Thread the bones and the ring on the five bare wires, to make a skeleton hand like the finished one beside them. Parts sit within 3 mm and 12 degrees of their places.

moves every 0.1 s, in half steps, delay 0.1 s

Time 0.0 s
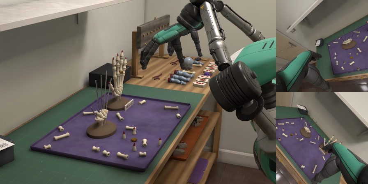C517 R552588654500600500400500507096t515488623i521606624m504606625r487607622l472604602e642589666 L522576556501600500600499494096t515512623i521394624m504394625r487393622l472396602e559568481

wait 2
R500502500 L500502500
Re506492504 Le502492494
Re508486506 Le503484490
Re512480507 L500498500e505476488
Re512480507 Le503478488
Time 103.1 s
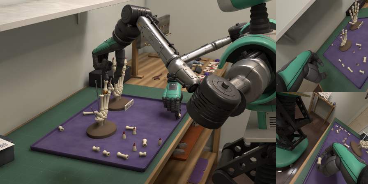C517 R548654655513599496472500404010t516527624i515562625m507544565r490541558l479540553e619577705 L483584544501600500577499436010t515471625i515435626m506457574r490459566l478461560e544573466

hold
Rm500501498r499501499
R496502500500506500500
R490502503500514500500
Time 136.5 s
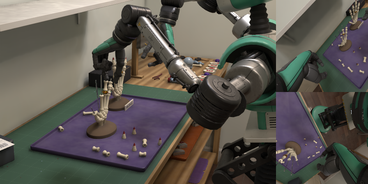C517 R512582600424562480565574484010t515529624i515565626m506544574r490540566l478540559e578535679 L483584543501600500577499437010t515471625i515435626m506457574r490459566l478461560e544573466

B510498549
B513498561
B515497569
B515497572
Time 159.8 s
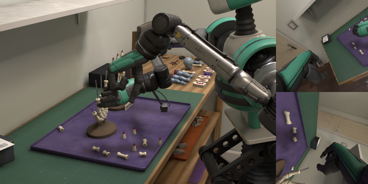C517 R474616581422543546451504413011t515529625i515565625m507544574r490540566l479539560e521580664 L495584499501600500596499471010t515471625i515435626m506457574r490459566l478461560e580573451

R476506453478502463500
R465512452478502465500
R448518457478504465500
R428524470478506467500e490508470
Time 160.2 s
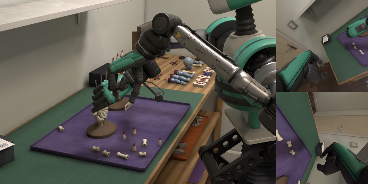C517 R468618570439570537451503413011t515529625i515565625m507544574r490540566l479539560e518582657 L495584499501600500596499471010t515471625i515435626m506457574r490459566l478461560e580573451

R409532493476508467500e495508478
R399534515476508467500
R396530535476508467500
R399526551476506469500
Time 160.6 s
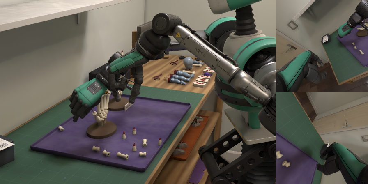C517 R451625569461588528447503416011t515529625i515565625m507544574r490540566l479539560e518583653 L495584499501600500596499471010t515471625i515435626m506457574r490459566l478461560e581573451

R407518569474506469500
R418510582476504469500
R437502591476502467500
R455502594476500469500
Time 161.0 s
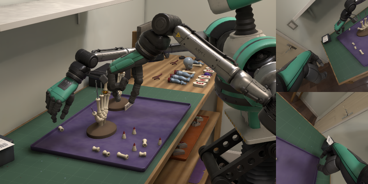C517 R435628580480597515444501417011t515529625i515565625m507544574r490540566l479539560e518585652 L495584499501600500596499471010t515471625i515435626m506457574r490459566l478461560e581573451

R481510599483496477500
R503524602489492485500
R513544597493490490500
R513560587496492494500
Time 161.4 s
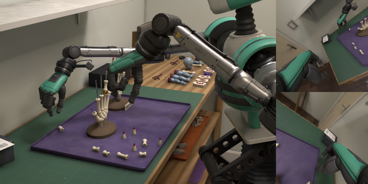C517 R431632602498600501447500415011t515529625i515565625m507544574r490540566l479539560e520588656 L495584499501600500596499471010t515471625i515435626m506457574r490459566l478461560e581573451

R504564568500494498500
R497554550
R495540526e500506496
R499526510e498502496
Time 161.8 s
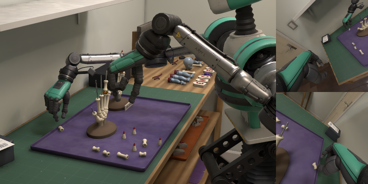C517 R431644615500600500450500413011t515529625i515565625m507544574r490540566l479539560e521592658 L495584499501600500596499471010t515471625i515435626m506457574r490459566l478461560e581573451

R500512502500500500500e498500498
hold
hold
hold
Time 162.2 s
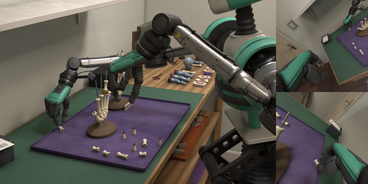C517 R431646615500600500450500413011t515529625i515565625m507544574r490540566l479539560e521592658 L495584499501600500596499471010t515471625i515435626m506457574r490459566l478461560e581573451

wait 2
R500506500t500498500i500502500
R502520498
R502530498
R502530500
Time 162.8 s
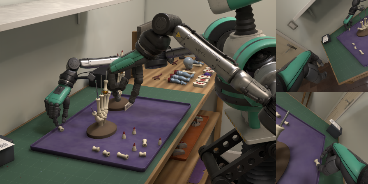C517 R431649615500600500450500413013t515527625i515567625m507544574r490540566l479539560e521594657 L495584499501600500596499471010t515471625i515435626m506457574r490459566l478461560e581573451

R502522500
R502514500
R500508500
R500506500
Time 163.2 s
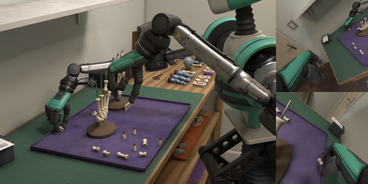C517 R432653615500600500450500413013t515527625i515567625m507544574r490540566l479539560e522595656 L495584499501600500596499471010t515471625i515435626m506457574r490459566l478461560e580573451

hold
hold
Rt500504500i500498500
Rt500506500i500496500
R500504502i500496500
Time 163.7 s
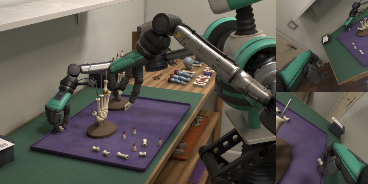C517 R432653615500600500450500413012t515527625i515565625m507544574r490540566l479539560e521595656 L495584499501600500596499471010t515471625i515435626m506457574r490459566l478461560e581573451

Rt500507499i500495500
R500502500t500507499i500495500
Rt500506499i500495500
R500502500t500504500i501495500
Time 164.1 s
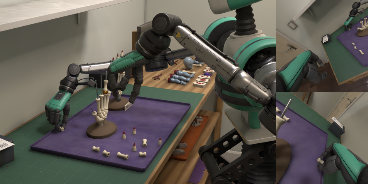C517 R432653615500600500450500413003t515534624i515560626m507544574r490540566l479539560e522595656 L495584499501600500596499471010t515471625i515435626m506457574r490459566l478461560e581573451

Rt500501499i500497499
Rt501506498i501494498m500500498r500501498l500501498
Rt501508497i501492497m500500497r500500497l501500497
Rm500500497l501500497
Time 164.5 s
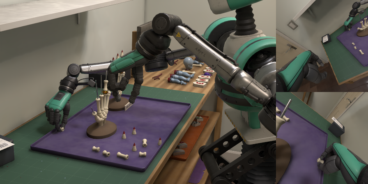C517 R432653615500600500450500413002t515535624i516559625m507544573r490540564l479539558e522595656 L495584499501600500596499471010t515471625i515435626m506457574r490459566l478461560e581573451

Rt501508498m500500497r500500497l501500497
Ri501492498m500500497r500500497
Rm500500497l500500498
Rm500500497r500500497l500500498
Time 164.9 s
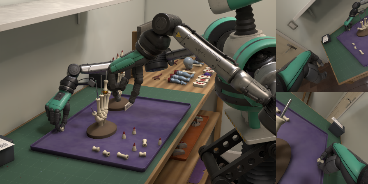C517 R432653615500600500450500413001t515535624i516558626m507544569r491540561l479539555e522595656 L495584499501600500596499471010t515471625i515435626m506457574r490459566l478461560e581573451

hold
R500492500m500500497r499501497l500501498
R500478500
R498452496502502500500t501507498i501494498m500500497
